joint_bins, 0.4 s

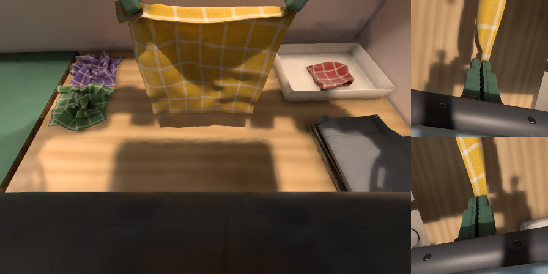R joints 138 37 -65 101 117 -100 -14, 449 -115 1130, 1 36 -93, 100 -1 0, 2. L joints 140 34 -70 98 118 -98 -18, 456 98 1125, -2 -34 -94, -100 3 1, 2. Torso joints 338. Base. Head 0 62. Camera 201 0 1219, 47 0 -88, 0 -100 0

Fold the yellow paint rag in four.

126 124 127 115 111 129 110 4 126 125 127 116 111 130 113 0 128 128 128 128 128 128
